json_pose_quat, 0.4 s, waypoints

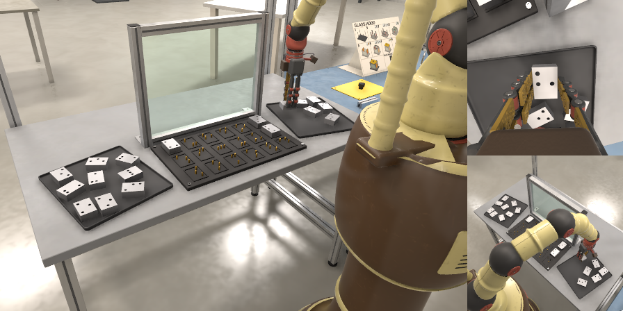R 678 37 68, 0 0 -100, 100 -5 0, 41. Base. Camera -526 680 648, 80 -28 -54, -31 -95 4
{"arm": {"position": [0.678, 0.037, 0.068], "rotation": [0.001, -0.724, -0.690, -0.001], "gripper": 0.041}, "base": [0.000, 0.000, 0.000]}

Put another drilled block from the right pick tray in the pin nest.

{"arm": {"position": [0.641, 0.079, 0.089], "rotation": [0.000, -0.790, -0.613, 0.000], "gripper": 0.031}, "base": [0.001, 0.000, 0.000]}
